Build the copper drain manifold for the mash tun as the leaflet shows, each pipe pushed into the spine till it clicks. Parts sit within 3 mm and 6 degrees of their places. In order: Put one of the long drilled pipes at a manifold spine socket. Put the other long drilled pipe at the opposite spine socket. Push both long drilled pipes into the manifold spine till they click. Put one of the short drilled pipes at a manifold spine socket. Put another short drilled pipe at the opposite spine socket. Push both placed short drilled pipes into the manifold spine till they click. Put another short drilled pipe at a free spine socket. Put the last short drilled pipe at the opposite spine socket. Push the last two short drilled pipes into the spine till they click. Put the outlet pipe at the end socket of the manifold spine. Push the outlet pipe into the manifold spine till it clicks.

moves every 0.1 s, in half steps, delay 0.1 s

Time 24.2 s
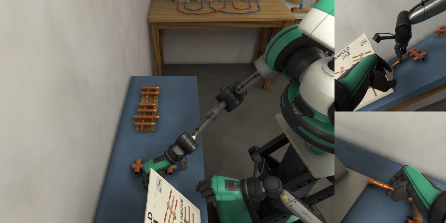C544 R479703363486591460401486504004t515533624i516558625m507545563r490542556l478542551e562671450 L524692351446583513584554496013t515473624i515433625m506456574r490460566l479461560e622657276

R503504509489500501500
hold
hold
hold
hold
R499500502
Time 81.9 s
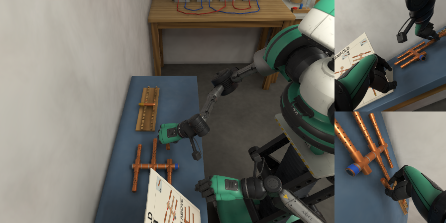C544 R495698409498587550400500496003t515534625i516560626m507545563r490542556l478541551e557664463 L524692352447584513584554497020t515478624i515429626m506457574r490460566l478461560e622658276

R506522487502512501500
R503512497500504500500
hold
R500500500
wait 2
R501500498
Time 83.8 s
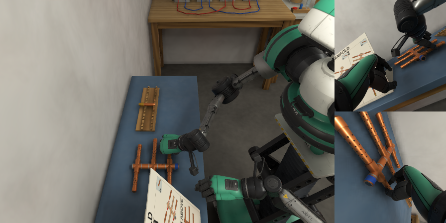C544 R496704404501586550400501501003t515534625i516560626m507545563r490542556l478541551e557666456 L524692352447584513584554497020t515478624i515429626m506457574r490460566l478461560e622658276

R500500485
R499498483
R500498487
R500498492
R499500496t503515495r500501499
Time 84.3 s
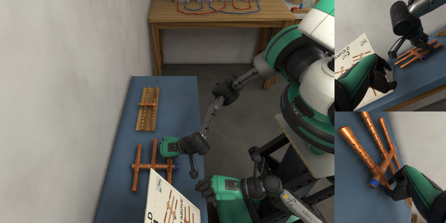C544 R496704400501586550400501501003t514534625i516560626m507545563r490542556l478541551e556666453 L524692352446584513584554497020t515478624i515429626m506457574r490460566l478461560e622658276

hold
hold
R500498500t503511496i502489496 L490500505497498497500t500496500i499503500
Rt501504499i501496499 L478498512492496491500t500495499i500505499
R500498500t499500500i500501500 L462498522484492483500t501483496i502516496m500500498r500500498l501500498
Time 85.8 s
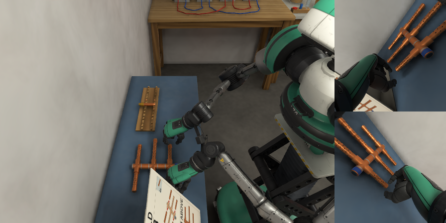C544 R500698414494600506400494494013t515527625i516567626m506543572r490540564l478539556e572664484 L500700357490595469599510499013t515473624i515433625m506456575r490460566l479461559e584668306

R509504532455492503500i499500500r500500502
R505504518468496503500l500500502
R502504509479498502500
R499502504489498501500
R499502502l501500501
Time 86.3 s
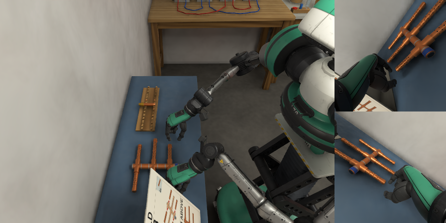C544 R501699417491597479401489491013t515527625i515567626m507543574r490540566l478539559e583659497 L500700357489595469599511499013t515473624i515433625m506456575r490460566l479461559e584668306

hold
hold
R500502500498500499500
L499502498
R500506500 L497508495498502499500
R501512498498498501500 L497514495
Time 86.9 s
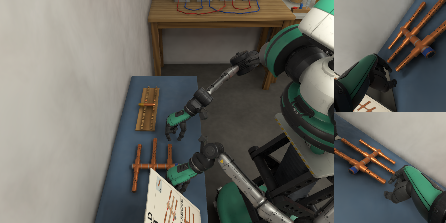C544 R501699417492597478401490491013t515527625i515567626m507543574r490540566l479539559e583659497 L500701356489595469599511499013t515473624i515433625m506456575r490460566l479461559e584668305

R501518498 L499518498501502498500
R502518501 L500518500
R501516498 L499516502
R501510496 L501510504e496498501
R501504490 L500504508
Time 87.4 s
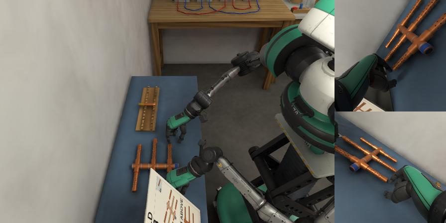C544 R501704417491597477401489491013t515527625i515567626m507543574r490540566l479539559e584660496 L499705356490595469600510497013t515473624i515433625m506456575r490460566l479461559e585669305

R500500485 L500500513
R499498483 L501500519
R501500482 L500498521
R502500478 L501498525
R502498473 L502500530i501502500
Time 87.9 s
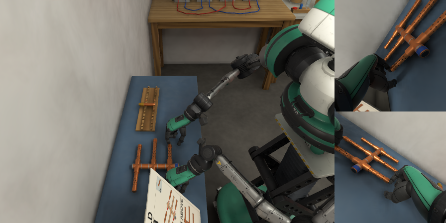C544 R501704415491597478401489492013t515527625i515567626m507543574r490540566l479539559e583662494 L499705358490594468599510499015t515473624i514431626m506456575r490460566l479461559e584669308

R502498471498496499500 L503500530i501504500
R503500470i501502500 L503502532
L503502532i502507499
Li502508498
Ri501503501 Li502509498
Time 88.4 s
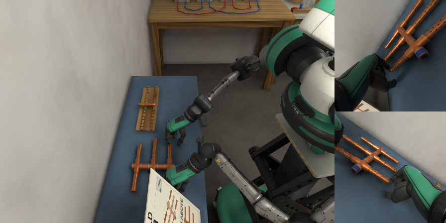C544 R500704414490598480401489493012t515527625i515565625m507543574r490540566l479539559e583663492 L499705359490594467599511501016t515473624i514429626m506456575r490460566l479461559e583669309

Ri501504501 Li502509498
R504498474t500498500i501506501 L504502528t499504500i502506498
R503500489496496499500t500493499i501512500 L502500513502506499500t500506500i503503498
R501500502498498499500i501513500 L502500499500502500500
R500500508t500496500i502512500 L500500492500504500500
R501498511496496499500 L501500490502508499500t500501500i502501500
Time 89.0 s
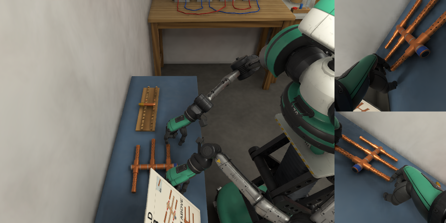C544 R500704416491597479401489493024t515521624i515577625m507544574r490540566l479539559e583663494 L499705358490594467599511501020t515479624i516432624m506456575r490460566l479461559e584669308

R501492511496496499500 L502494488i501499500
R501484511i500499501 L503484490500504500500i500498500
R498472514498506499500i499495501 L506470495502504501500i499497501
R492462520498518499500i499494500 L512460502505504504500i498497501
R484456531496534499500 L529454507512504514500
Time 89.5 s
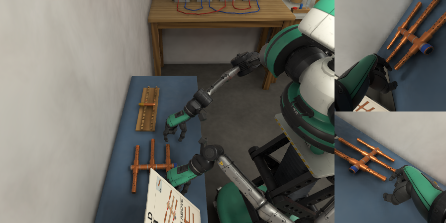C544 R500699419490597477401490498024t515521625i516576626m507544574r490540566l479539559e584660496 L500699356488595471599512497022t515479624i516429625m506456575r490460566l479461559e585668304

R477452541496546501500e493502494 L548458508520506523500i499499500e548502452
R471458556496556501500 L567466499530510534500e584498427
R464466571496564499500 L581478487536512540500e617488410
R459480580494568498500 L581488474536514540500e630468407
R453490586496568499500 L572496467533512537500e622452420
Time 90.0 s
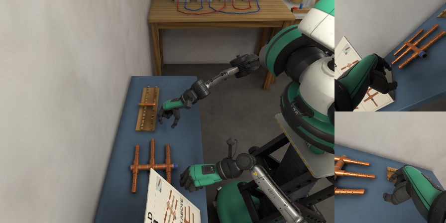C544 R491689435480596480413492548023t515521625i515574625m507544574r490540566l479539559e582662493 L516692355458591498591541495022t515479624i515428625m506456575r490460566l479461559e609665285

R450496591496568499500 L554500472524510526500
R449498593496568499500 L537504482516508517500
R449502593496568499500 L516504490
R450504589496566499500 L505504497
R454508582496566501500e455500462
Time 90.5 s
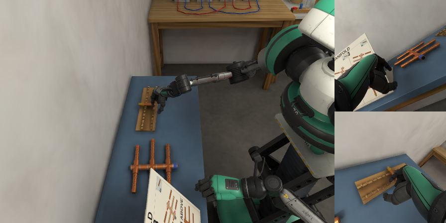C544 R478689460472596490456497590023t515521625i515574625m507544574r490540566l479539559e574665484 L524692352446583512584554497022t515479624i515428625m506456575r490460566l479461559e623658276

R459514573496564501500e451496460
R468520559498554499500e457494462
R477522543498542499500
R486518527500528500500
R492512514500516500500
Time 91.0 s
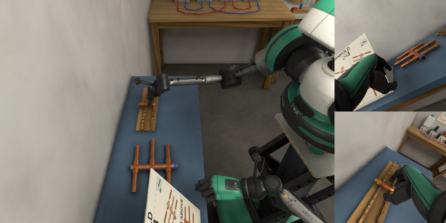C544 R470694474471596499499500600023t515521625i515574625m507544574r490540566l479539559e564664476 L524692352446584512584554497022t515479624i515428625m506456575r490460566l479461559e623658277

R496506505
hold
hold
hold
R501504502500502500500t500505500i500496500
R503510505
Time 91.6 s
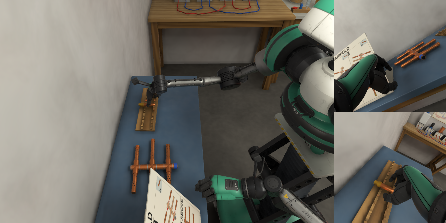C544 R470696475471596500502500600022t515522625i515573625m507544574r490540566l479539559e564664475 L524692352446584512584554497022t515479624i515428625m506456575r490460566l479461559e623658277

R502518507500502500500t500505500i500496500
R502524507502502501500t500505500i500496500
R503524505t500505500i500496500
R501518504500502500500t500505500i500496500
R499510504t500505500i500496500
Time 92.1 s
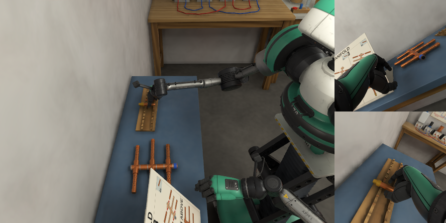C544 R470701477471596501504500600010t515530625i516567625m507543574r490540566l479539559e565666474 L524692352446584512584554497022t515479624i515428625m506456575r490460566l479461559e623658277

R499504502t500505500i500496500
Rt500505500i500496500
Rt500500499i500495500
Ri500495500
Rt500505499i500497499
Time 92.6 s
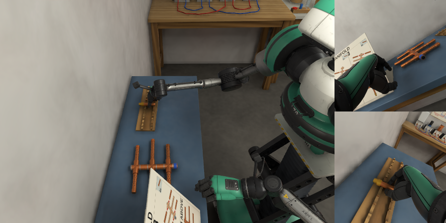C544 R470702477471596501504500600005t515532624i515561626m507543574r490540566l479539559e565666474 L524692352446584512584554497022t515479624i515428625m506456575r490460566l479461559e623658277

R500498500t501512497i501494497m500500498r500500499l500500499
R500496500t501517495i502490496m500500497r500500497l500500497
R500490500i502487496m500500497
R501484498m500500497r500500497l501500497
R504478495502494501500i502486495m500500497r500500497l501501498
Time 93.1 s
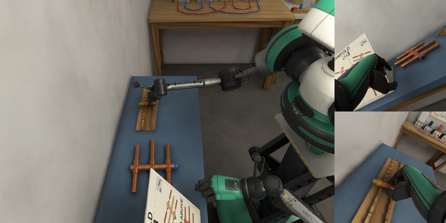C544 R470700477471596501504500600002t515536624i515561625m507544571r490540563l479539556e565665474 L524692352446584512584554497022t515479624i515428625m506456575r490460566l479461559e623658277

R507474490504484499500m500500497l501501498
R512470481507472498500m500500497r500500497l500500498
R516470469509460497500
R520472460514448496500m500500497r500501497l500500498e529492544
R525478453516440496500e533488550
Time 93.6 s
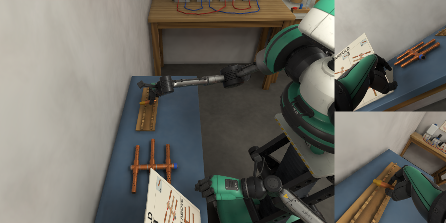C544 R474692470472596501474492596002t515536624i515561625m507544566r491540559l479540553e570665482 L524692352446584512584554497022t515479624i515428625m506456575r490460566l479461559e623658277

R529484444514438496500m500500497l500501498e536486548
R531490438514436496500m500501498r499501498
R535494433516436496500
R536498429516436496500
R536500429514436496500t502513496m500500499r500502499l500501500
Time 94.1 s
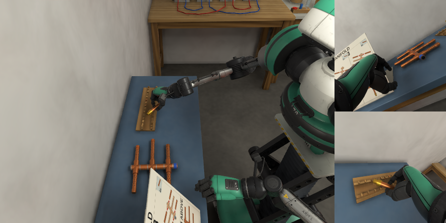C544 R482690453475597500425481564002t515536624i515561625m507545563r490542556l479541551e578661492 L524692352446584512584554497022t515479624i515428625m506456575r490460566l479461559e623658277

R536500429514438496500
R536500429514438496500
R536500429514436496500e505472526
R536500429510436495500e499470525
R533498431507436492500e496472520
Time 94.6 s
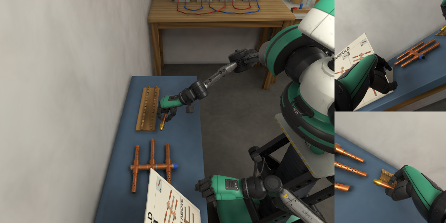C544 R492690434479598499403479509002t515535624i516561625m507545563r490543556l478542551e580655499 L524692352446584512584554497022t515479624i515428625m506456575r490460566l479461559e623658277

R531498432502436488500
R530498434498438487500
R531498432496438484500
R529498431496436484500
R529498431494436484500
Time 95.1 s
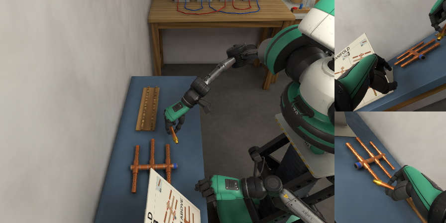C544 R502690415494599492413491452002t515535624i516561625m507545563r490543556l478542551e576650500 L524692352446584512584554497022t515479624i515428625m506456575r490460566l479461559e623658277

R529498431494438484500
R526500433495438482500
R526504435497436482500
R525512439497436482500
R523520444497438482500
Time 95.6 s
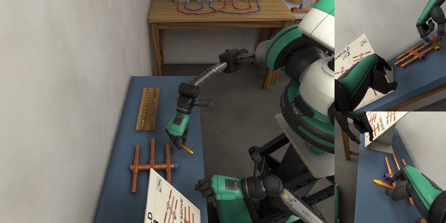C544 R510692398514599492453499412002t515535624i516561625m507545563r490543556l478542551e565653489 L524692352446584512584554497022t515479624i515428625m506456575r490460566l479461559e623658277

R519528451496440484500
R516532459496442486500
R514532469497452489500
R509530476498466491500
R506522487500480494500
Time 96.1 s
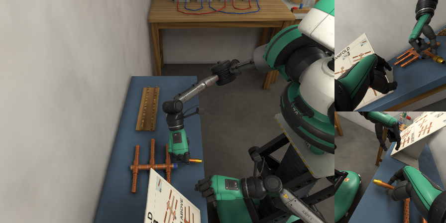C544 R515700388528596499498500400002t515535624i516561625m507545563r490543556l478542551e556658473 L524692352446584512584554497022t515479624i515428625m506456575r490460566l479461559e623658277

R504514495501490498500
R501508498
hold
hold
hold
R498500499501500498500
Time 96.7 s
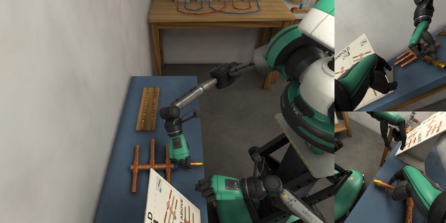C544 R515702387529596501503500400002t515535624i516561625m507545563r490543556l478542551e555658471 L524692352446584512584554497022t515479624i515428625m506456575r490460566l479461559e623658277

R494502500500500494500
R489504497500500492500
R485506495501502490500
R487504496500502492500
R490502497500500494500
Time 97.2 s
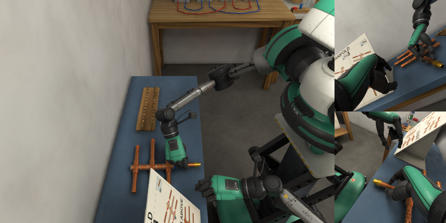C544 R513703387536593501502500400002t515535624i516561625m507545563r490543556l478542551e553658467 L524692352446584512584554497022t515479624i515428625m506456575r490460566l479461559e623658277

hold
R500500500
hold
R500500500
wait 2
R498498499
R492498500
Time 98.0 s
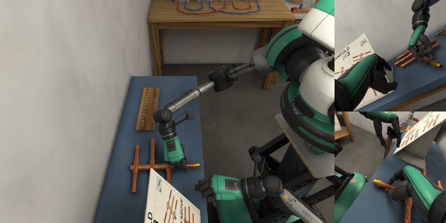C544 R512703386537593501502500400002t515535624i516561625m507545563r490543556l478542551e552658466 L524692352446584512584554497022t515479624i515428625m506456575r490460566l479461559e623658277

R488500498
R485500500
R484500499
R485498500
R492498500
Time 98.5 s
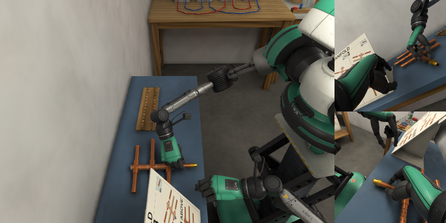C544 R509704386537593501502500400002t515535624i516561625m507545563r490543556l478542551e550657463 L524692352446584512584554497022t515479624i515428625m506456575r490460566l479461559e623658277

R496498501
hold
hold
Rt501510497i502490497 L501498511502502501500i500499500
R500496500t500503499i500497499 L503500526
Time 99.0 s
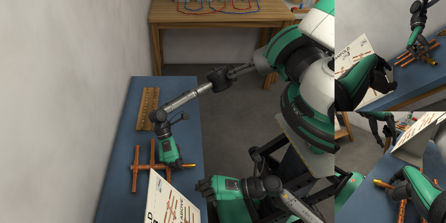C544 R508703386537593501502500400002t515535624i516561625m507545563r490543556l478542551e550657463 L524692352446584512584554497022t515479624i515428625m506456575r490460566l479461559e623658277

Rt500499500i500501500 L503500547502504499500
R498494499t500499500i500501500 L501502565504506499500
R494484500499500504500t500498500i500502500 L497506580504508499500
R485476500498502508500t500498500i500502500 L492508589506510500500e466548557
R468466501495502515500t500493500i500506500m500500502r500499502l500499501 L486512590506510500500e462544557
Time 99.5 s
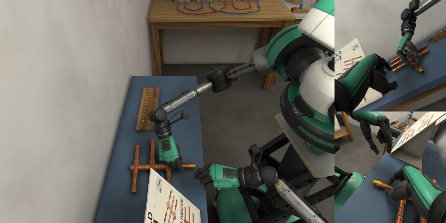C544 R507701386535593500502499400006t515533624i516563625m507545563r490543556l478542551e550656463 L524693368448583518584554494023t515479624i515427625m506456575r490460566l479461559e617669288

R450460500491502522500t500488500i500510500m500499505r500498504l501498503 L482516580504510499500e466538557
R429464500488502532500i500508500m499499506r500496505l501498505 L482518566e473530548
R415474499487502538500m499500506r500498506 L486514548504504501500
R411494498486502540500m499500506r500500504 L491512529
R413512499488502540500m500500505r500501503l500500502 L495508515
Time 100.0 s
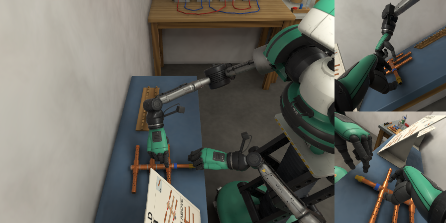C544 R489693386510599490501490401022t515521624i515573625m506544570r490540562l479539556e547652462 L520697386449583524583554490023t515479624i515427625m506456575r490460566l479461559e611677300

R427524499490502534500r500500502
R448530499492502527500r500500502l500500502
R470528502495502515500m500500501r500500502l500500502 L500500500
R487518500498500508500
R496508501
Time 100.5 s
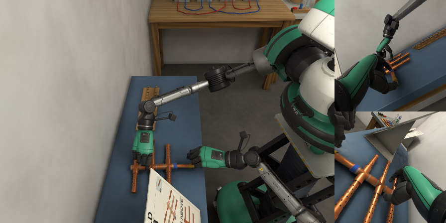C544 R473699385487598483502483401023t515521624i516573625m506544574r490540566l478539559e547654458 L520698388449582524583555490023t515479624i515427625m506456575r490460566l479461559e611677301

hold
hold
R501502498t500503500i500498500 L498500499
R501504498498500499500t500505500i499496500 L496504499498502499500
R503506497 L494508500
R503508497498498501500t500504500i500496500 L494512500498502501500
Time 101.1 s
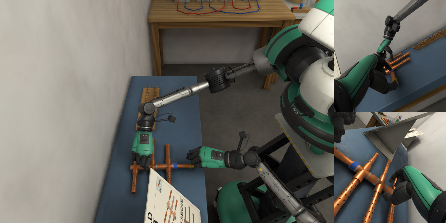C544 R473701385487597482503482402018t515524624i515571625m506543574r490540566l478539559e547654458 L519699388449583524583554489023t515479624i515427625m506456575r490460566l479461559e610677301

R503512497498498501500t500504500i500496500 L496514501498502501500
R501514498i500496500 L498516501
R500512500t500501500i500496500 L499514502
R500506500t500499500i500496500 L500508500
Ri500495500
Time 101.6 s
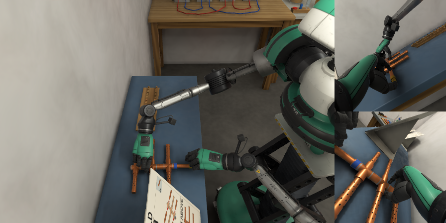C544 R473704385486597481504481402012t515527624i515566625m506543574r490540566l478539559e548655457 L518702388449583523583555488023t515479624i515427625m506456575r490460566l479461559e610677301

R502500499i500495500 L496500499
R504500499i501495500 L492500500
R506500502i501495500 L487498500
R506500502t501508499i501493498 L484496499
R508500500t502520495i503482493m500500497r500500497l501500498 L480494498
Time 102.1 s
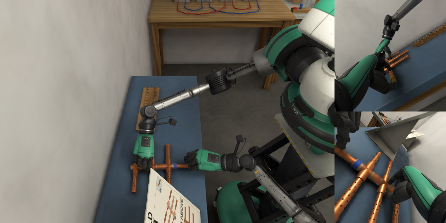C544 R474704384486597481504481402011t514526624i516561626m506544574r490540566l478539559e548656458 L517702388449583524583554488026t516482624i515427625m506456575r490460566l479461559e609677302

R508500500t504531489i505472486 L478496498
R511500499t506538482i507464479m500500497r500500497l501500497e501498511 L476498497t499492500
Rt507539481i508463477m500500497r500500497 L478498498t498488499
R511502499t508540481i508461477m500500497l500500498 L482496497t496482499
R511502499m500500497r500500497l500500498 Lt496478499
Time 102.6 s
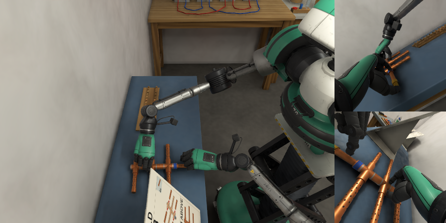C544 R474704385486597481503481402007t512530624i516560625m506544570r490540562l479539556e548656459 L513702388450583524584553488038t518495625i515427625m506456575r490460566l479461559e606677302

Rm500500497r500500497l500501498 Lt495474498
Lt495471497
Rt509538482m500500497r500501497l500501498 Lt495469496
Lt495467495
Rm500500497l500501498 Lt495465495
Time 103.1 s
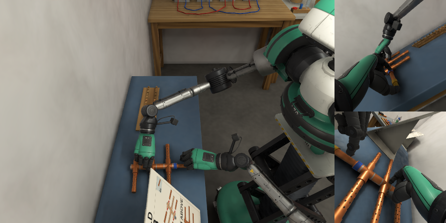C544 R474703385486597481503481402007t511531624i515560626m506544566r490541558l479541553e548656459 L513702388451584524584553488036t518492625i515427625m506456575r490460566l479461559e606677302

Rt508539481r499501499 Lt494464494
Lt494464493
Rm500501499r499501499 Lt494463492
Lt494463491
R513504498501496498500
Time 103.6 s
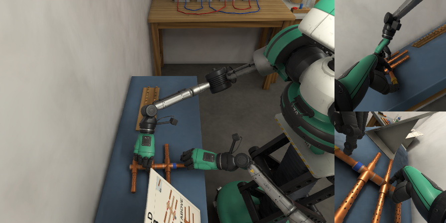C544 R474703385486597480502481402007t510531623i515561626m507545563r490542556l478541551e548655459 L514702389451584524584552488030t517486625i515427625m506456575r490460566l479461559e607677303

Lt494464490
Rt507530488i506468485r500501500 L483496493t493468492i500495500
R511502497500498500500t502511497i502488496 L491496495499500504500
R509500498t500499500i500501500r500499500 L501496496t493470492
R507500498t500499500i500501500r500499500 L508498494t494471492e506498493
